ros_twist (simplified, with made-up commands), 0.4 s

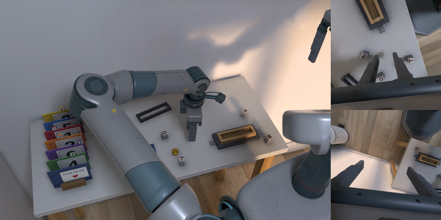R 441 -450 312, 0 0 -100, 0 100 0, 128. L 502 23 72, 0 0 -100, -90 43 0, 41. Base. Camera -157 427 1083, 60 -27 -76, -43 -90 -1

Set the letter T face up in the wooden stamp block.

right_twist: {linear: {x: 0.000, y: 0.000, z: 0.000}, angular: {x: 0.00, y: 0.00, z: 0.00}}
right_gripper: {position: 0.128}
left_twist: {linear: {x: -0.021, y: 0.027, z: 0.000}, angular: {x: 0.00, y: 0.00, z: 0.00}}
left_gripper: {position: 0.041}
cmd_vel: {linear: {x: 0.000, y: 0.000}, angular: {z: 0.000}}
